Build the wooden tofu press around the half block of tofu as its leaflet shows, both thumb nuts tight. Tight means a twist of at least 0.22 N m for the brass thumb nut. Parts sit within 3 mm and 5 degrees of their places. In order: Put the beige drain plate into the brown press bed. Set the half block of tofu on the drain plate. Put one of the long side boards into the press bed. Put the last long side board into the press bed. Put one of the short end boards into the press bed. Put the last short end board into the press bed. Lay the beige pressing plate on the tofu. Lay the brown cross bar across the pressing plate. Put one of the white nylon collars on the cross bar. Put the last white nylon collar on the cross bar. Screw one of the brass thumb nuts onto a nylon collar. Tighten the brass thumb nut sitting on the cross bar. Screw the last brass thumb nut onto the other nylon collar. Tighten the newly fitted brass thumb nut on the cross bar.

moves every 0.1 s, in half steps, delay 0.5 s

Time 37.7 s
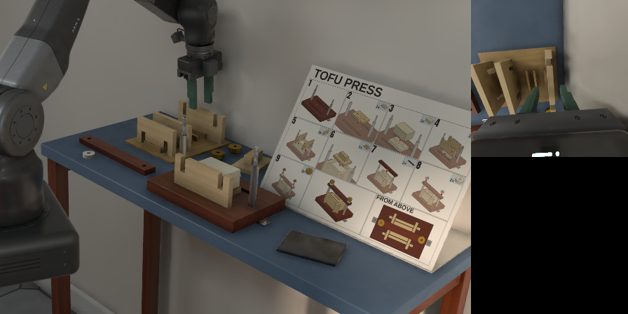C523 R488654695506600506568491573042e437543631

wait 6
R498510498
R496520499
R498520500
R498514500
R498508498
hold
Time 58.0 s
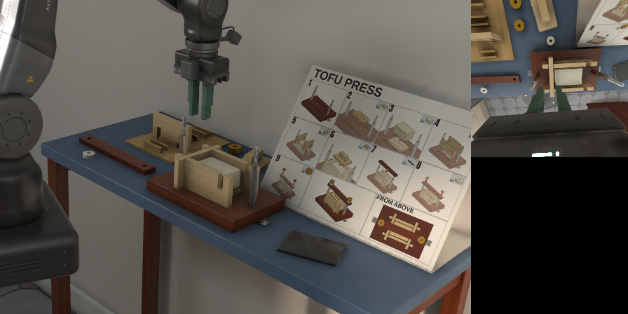C523 R489631619501600500577499437030e426517584

R485498548500464500500
R486500546500464500500
R484500546502466502500
R484498546502466502500
R485500548500464500500
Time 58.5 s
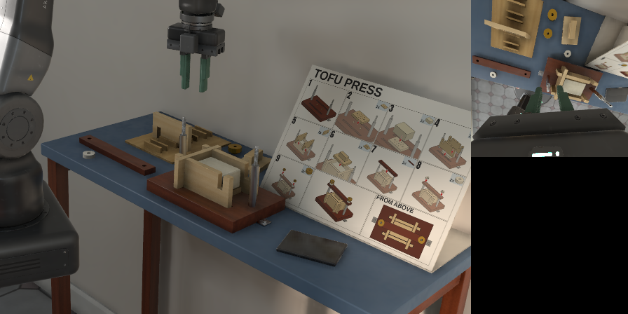C523 R485623632501600499594499466030e422516584

R485502548500464500500
R484502546502464500500
R484504546502464500500
R484506546500464500500
R486512546500464500500
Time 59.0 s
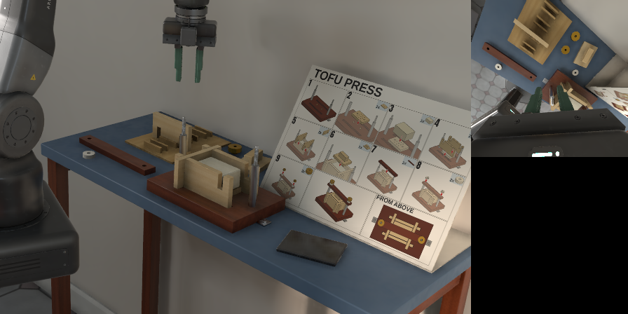C523 R481623646500600500600500500030e423517591

R486516546500464500500
R484522546502464500500
R484530546502466500500
R484546546500466500500
R486562543500466500500
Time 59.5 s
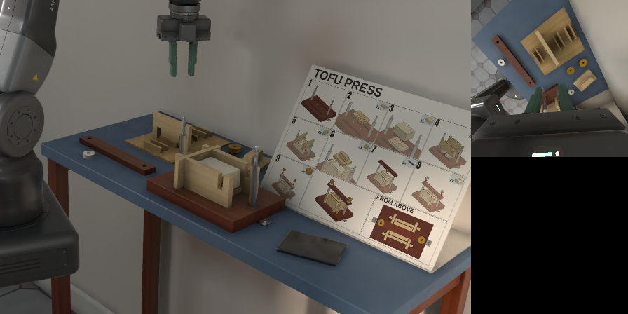C523 R477624660501600500594500534030e424520598

R489576535502472500500
R493582523502482500500
R495568509500490500500
R496548501
R499530496
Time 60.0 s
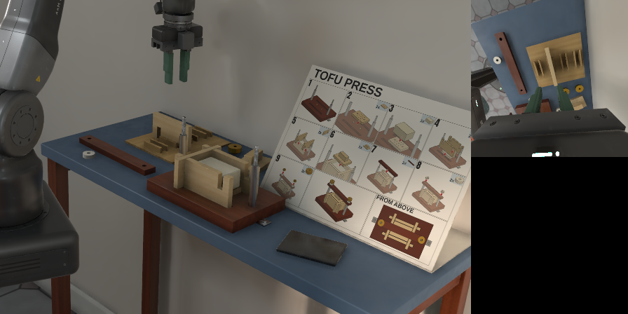C523 R473634673500600499577500564030e425525610

R499520496
R500512498
hold
R498500498
hold
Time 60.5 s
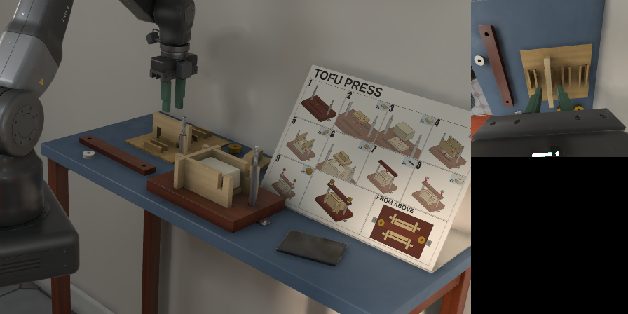C523 R472652678500600499568500573030e429533622

hold
hold
hold
R501498496
hold
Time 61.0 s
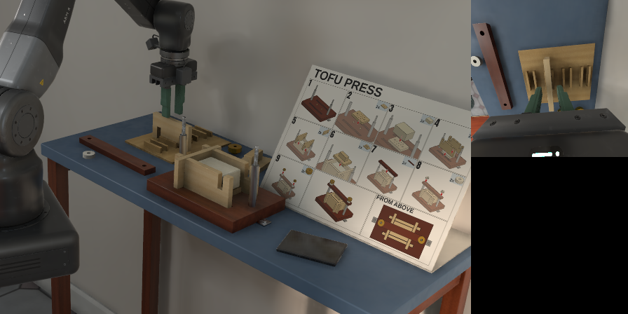C523 R472655678500600500568500573030e430535623

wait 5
R499508496
R499518496
R501520496
R500516498
R498508498
hold
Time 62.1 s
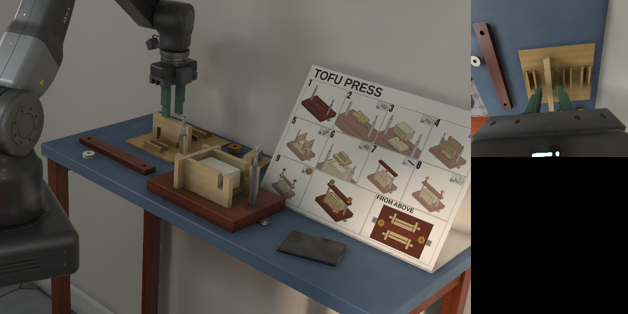C523 R472655678500600500568500573030e430535623

R499498496
R501498496502500500470
hold
hold
R498498498
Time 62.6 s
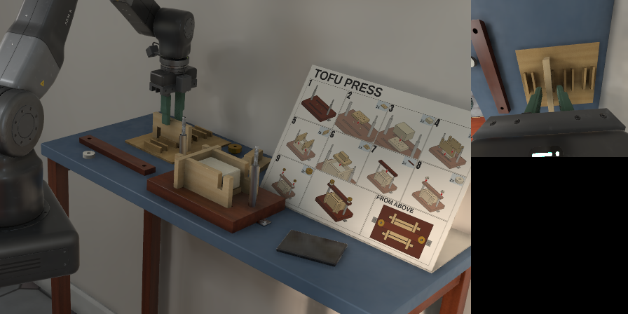C523 R472660678500600500568500573030e431537626

hold
hold
hold
hold
R498472498
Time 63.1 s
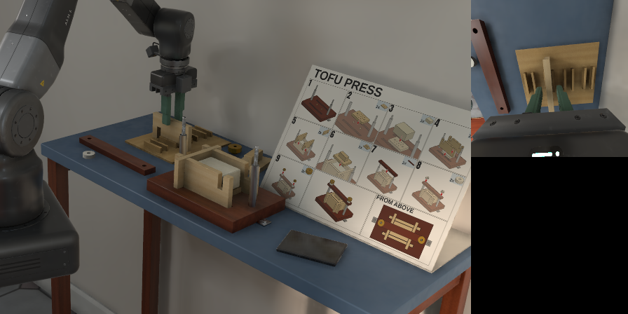C523 R472660678500600500568500573018e431536625

R501444494500502500500
R507422481500510500500
R515414466500518500500
R523422449500526500500
R529442435500534500500
R532460432500538500500
R531472434500538500500
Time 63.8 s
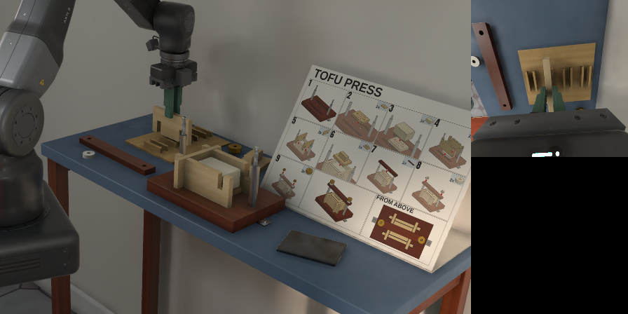C523 R472654678500600500569500573011e429534622

R531480434498536500500
R532484432498536500500
R532488432500538500500
R532492432500538500500
R530494431500536500500
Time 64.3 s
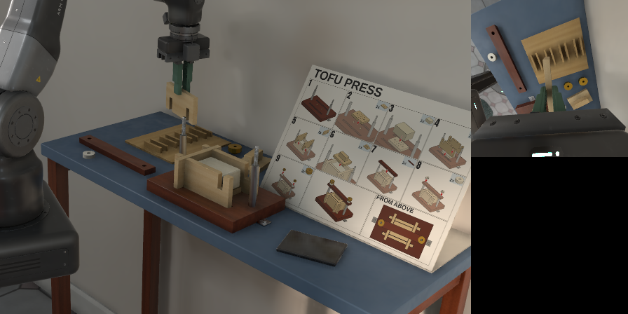C523 R479636664500600501586499551011e428524606

R529496433500536500500
R531498434498538498500
R531498434498538498500
R530500431500536500500
R530500431500536500500
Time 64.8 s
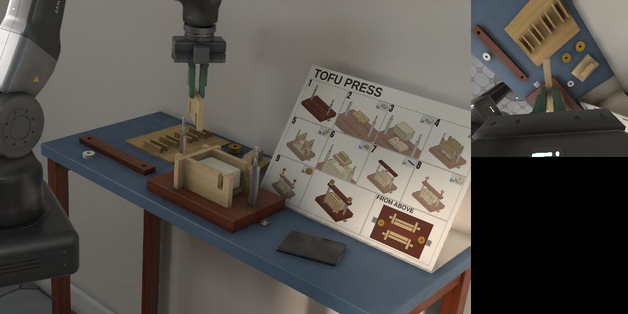C523 R488632645500600501598500518011e429521596

R531498434500538500500
R531500434498538500500
R531500434498536500500
R529502433500536500500
R529502435500536500500
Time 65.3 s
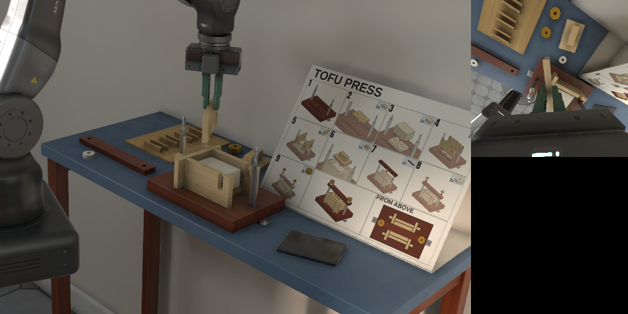C523 R496632627500600501598500482011e431519589

R526504441498534500500
R520504454498526498500
R512506469500516498500
R504512484500508500500
R501516494
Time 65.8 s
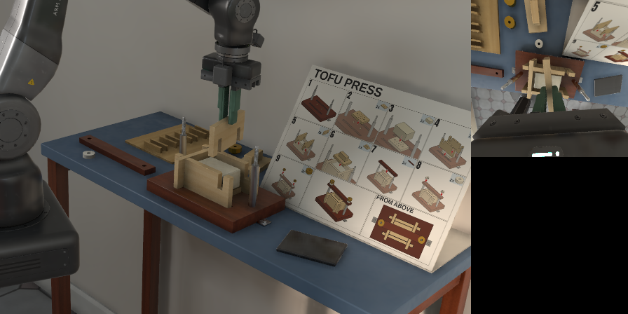C523 R505632608500600500586500448011e435519583

R498512500
R498506500
hold
hold
hold
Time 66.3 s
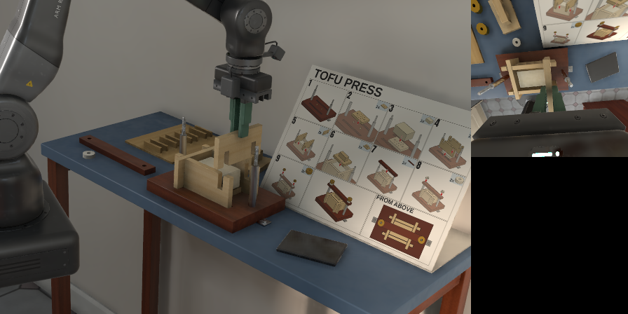C523 R510635598501600500573500431011e438520580

hold
R498498502
hold
R498500502
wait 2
R498498500
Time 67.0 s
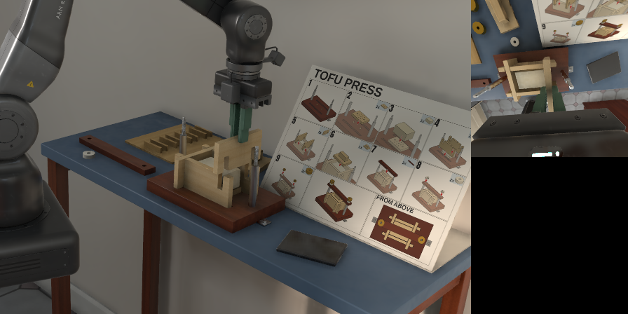C523 R510637597500600500573500431011e440520581

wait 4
R498522500
R498544500
R498546500
R496536497
R496528497
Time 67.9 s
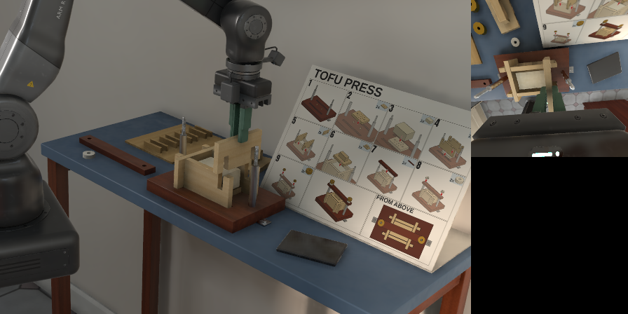C523 R510637598500600500573500431011e440520581

R498522500
R498522500
R498524500
R498522498
R498520498
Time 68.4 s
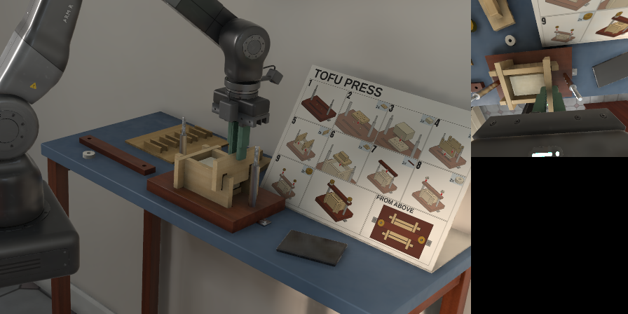C523 R510647598500600500573500431011e445523584

R498512500
R498502500
hold
hold
R498498500500500500513
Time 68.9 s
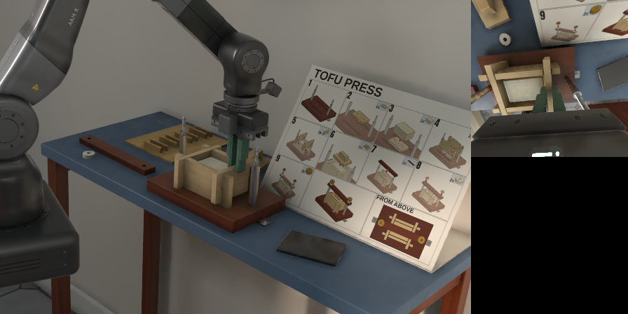C523 R510653598500600500573500431011e449525586

hold
hold
hold
hold
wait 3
R500476502
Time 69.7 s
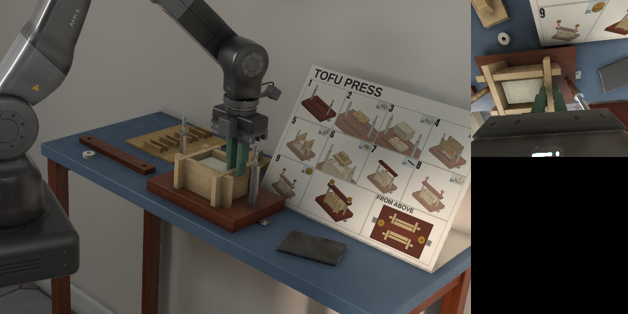C523 R510655598500600500573500431024e450526587

R501454510500498500518
R503450537500496500500
R511458566500492500500
R515474585500490500500
R515490593500488500500
R517496595500488500500
R517500593500488500500
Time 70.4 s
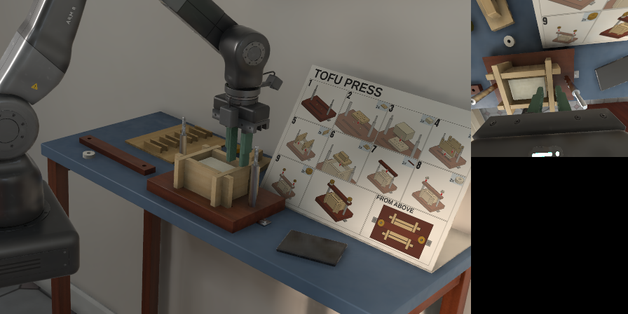C523 R510648600500600500573500432024e447524585

R517504593502488500500
R517510593502488500500
R516520589502490500500
R515534585502490500500
R513550568500492500500
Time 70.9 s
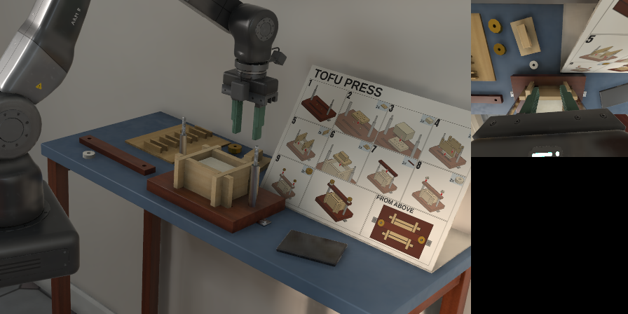C523 R515643625500600499580499440042e448527595

R510560548500494500500
R505552525502496498500
R501538506
R498526498
R498520498
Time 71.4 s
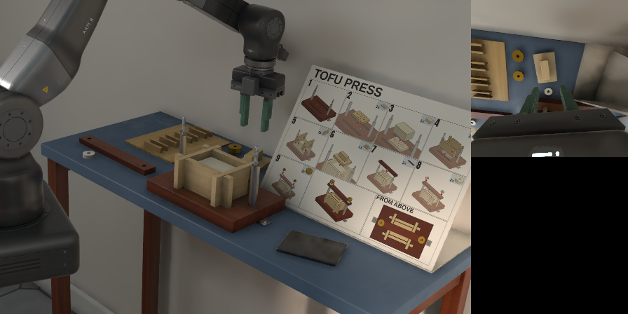C523 R520650649500600499586500449042e454537609

R498512498
R498506498
hold
hold
hold
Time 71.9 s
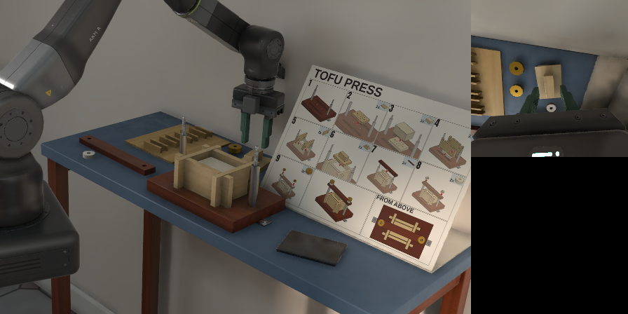C523 R522662654500600500587500451042e459545617

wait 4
R499518496
R499534494
R499534496
R498524498
R498512498
hold
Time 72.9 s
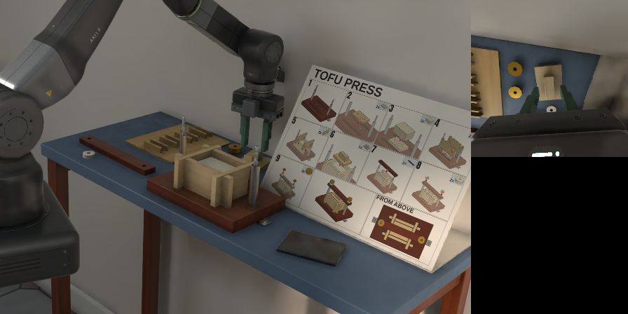C523 R521663654500600500587500451042e460546618

hold
R498498500500500500460
R498498500500500500460
R498498498500500500460
R500498498500500500461
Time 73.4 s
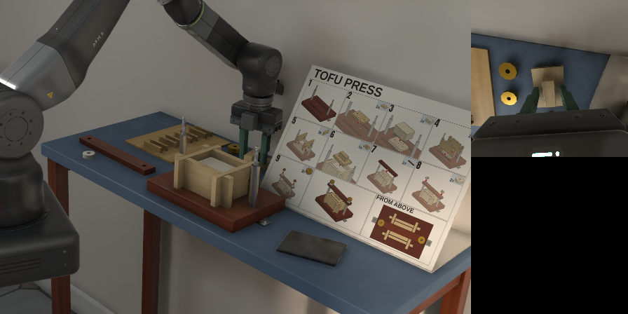C523 R521671654500600500587500451042e462549620

hold
hold
hold
hold
hold
hold
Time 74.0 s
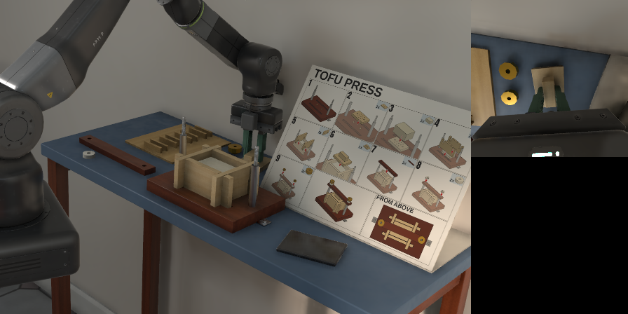C523 R521671654500600500587500451021e462550620

R498474498
R497446494500498500500
R494420487500492500500
R491410479500484500500
R486414468500476500500
R483428459500470500500
R480448457500466502500
R480464457500464502500
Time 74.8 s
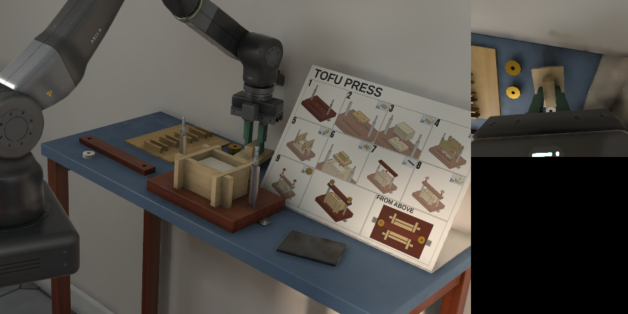C523 R521663653500600500588500452021e460546618

R480474455500464500500
R480480455498466500500
R480488455498466500500
R480492457500464500500
R480494455500464500500
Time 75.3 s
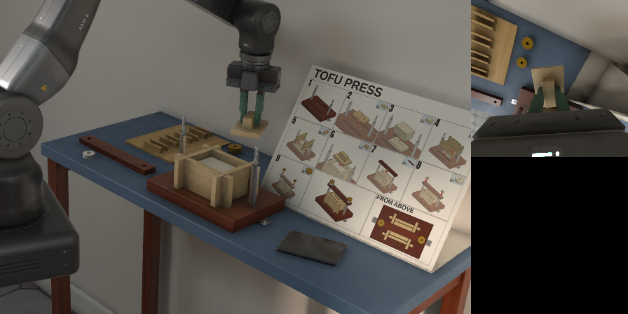C523 R517644644500600500597500477021e451534607

R480496455500466500500
R480500457500466500500
R480500457500464500500
R480500455500464500500
R480498455500466500500
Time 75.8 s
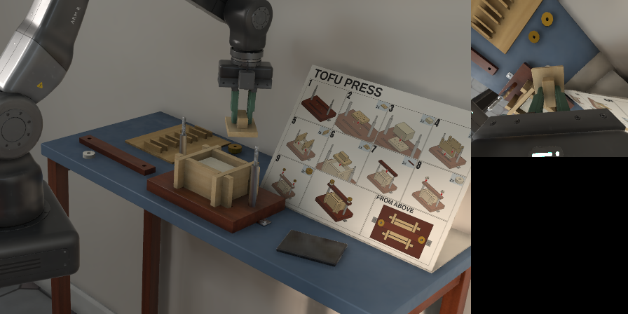C523 R512640632500600500599500511021e445527598

R480500457498466500500
R480500457498466500500
R480502457500468500500
R481502461500470500500
R486504470500476500500
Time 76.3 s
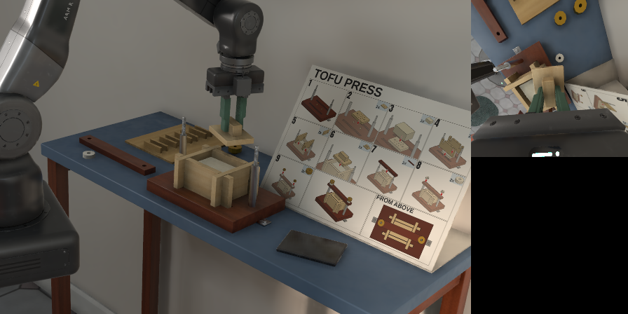C523 R506640620500600500590500544021e441523592

R491508481500484500500
R495512491500492500500
R497516495
R498512498
R500506500
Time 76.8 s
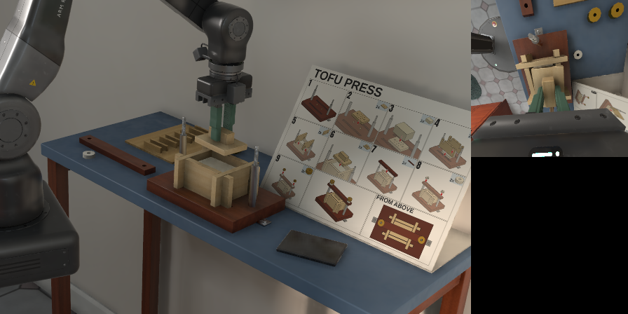C523 R501641609500600500572500569021e437520586

hold
hold
hold
hold
hold
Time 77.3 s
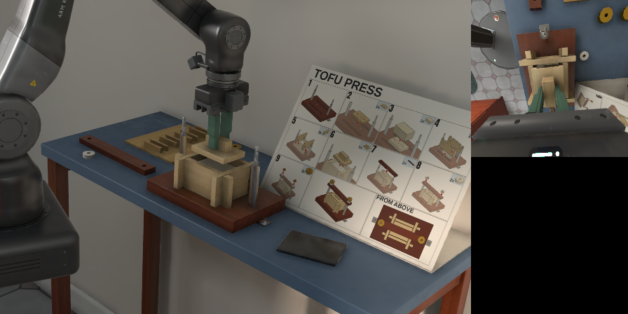C523 R501645607500600500568500573021e438521586

hold
R496510499
R496522499
R498522500
R498516500
R498514500
R498514500
R498508498
hold
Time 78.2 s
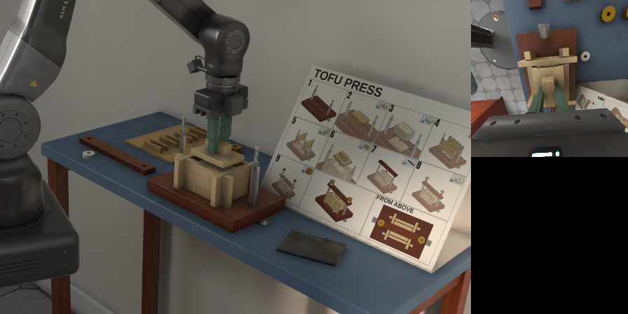C523 R500647607500600500568500573021e440522587

hold
hold
R498500500500500500513
hold
hold
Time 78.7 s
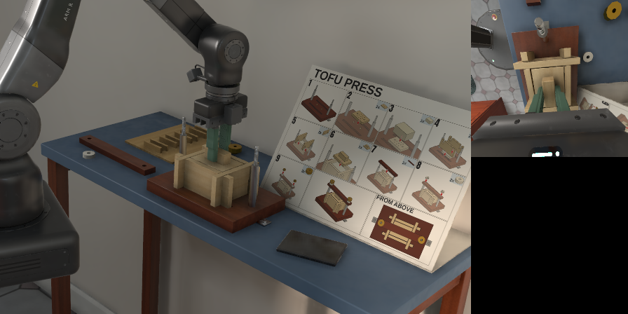C523 R500651607500600500568500573021e442523589

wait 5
R498474500
R494450501500500500516
R478434513
R462428529
R446438543
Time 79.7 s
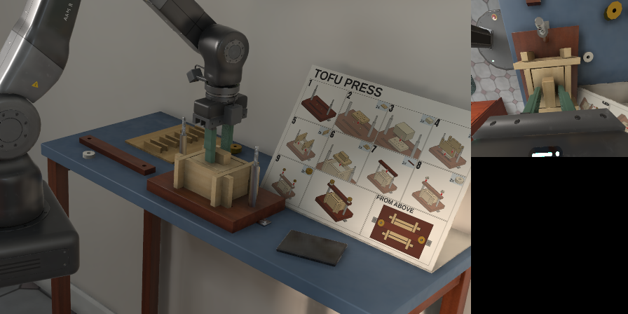C523 R500652607500600500568500573034e443523589

R432456553
R425472558
R423482560
R421490562
R421496564
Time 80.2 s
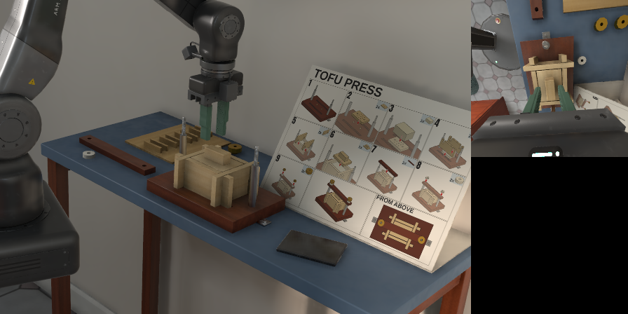C523 R496638611500600500568500573042e432518584

R421502562
R421508562
R423520560
R427532559502502500500
R432546555
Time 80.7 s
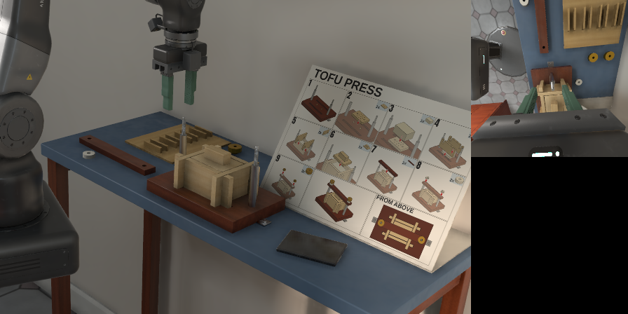C523 R476631627500600499568500573050e419515582

R439560548
R450576540
R462586529
R475588519
R486584510
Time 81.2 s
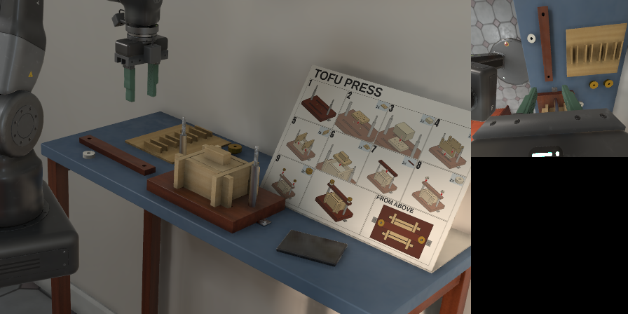C523 R455634644501600500569500572050e413515588

R495566503
R498546500
R498530498
R498522498
R500512498
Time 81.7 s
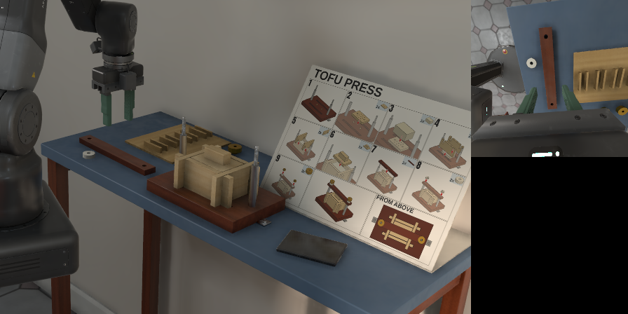C523 R442655654501600500569500572050e414522607

R500506498
hold
hold
R501498496
hold
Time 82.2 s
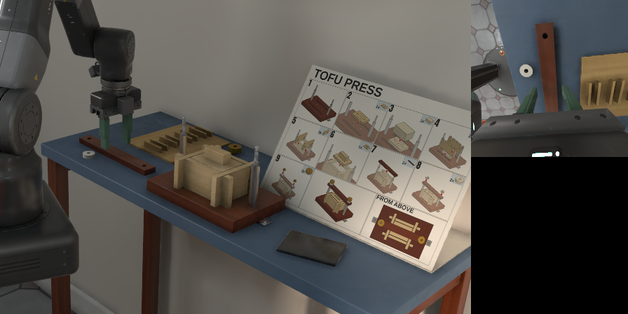C523 R442668655500600500569500572050e416528618

hold
hold
R500512500
R500524500
R500524500
R500518498
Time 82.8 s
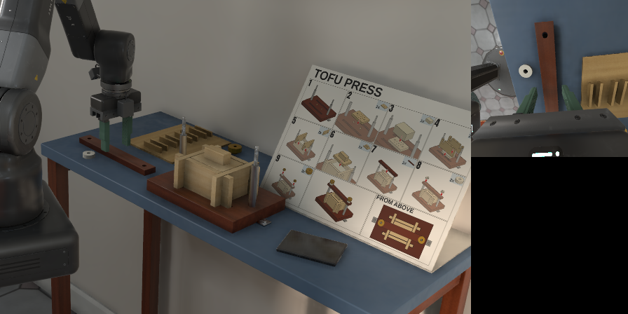C523 R442669655500600500569500572050e416529619

hold
hold
R500498498500500500460
R498500498500500500460
R498500498500500500460
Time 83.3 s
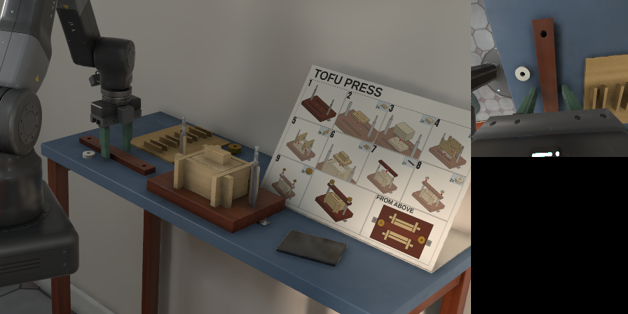C523 R442673656500600500569500572050e417531623

R500498498500500500462
hold
hold
hold
hold
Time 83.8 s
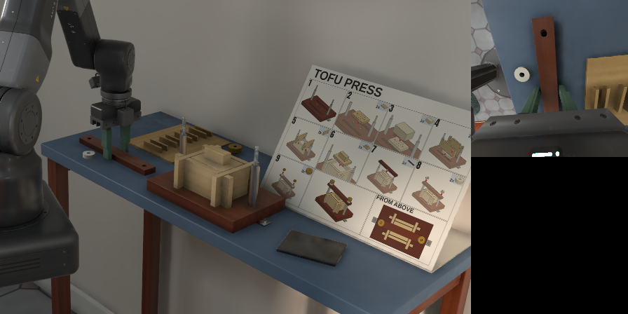C523 R442674655500600500569500572031e417532624

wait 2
R500474498
R500446498
R503422494
R505408491
R512402487
R521402483
R530406476
